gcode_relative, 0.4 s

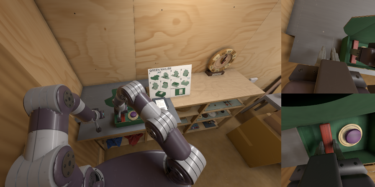R 491 45 958, 14 -1 -99, 0 -100 1, 31. L 466 199 1047, 55 1 -83, 2 -100 0, 19. Base. Camera 20 -13 1725, 65 -13 -75, -19 -98 0

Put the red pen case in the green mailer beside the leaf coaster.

T1 G91 G1 X6.4 Y-0.1 Z-25.9 A0.0 B0.0 C0.0 S26.5
